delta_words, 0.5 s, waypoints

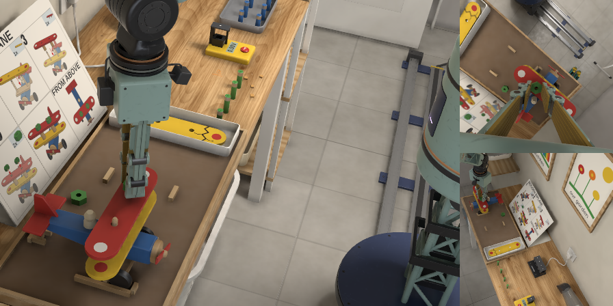R -64 880 999, 0 100 0, 28 0 -96, 28. Camera 1076, 7 63 78, 99 -12 0

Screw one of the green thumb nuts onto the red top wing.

R down 3 cw 17 close 11
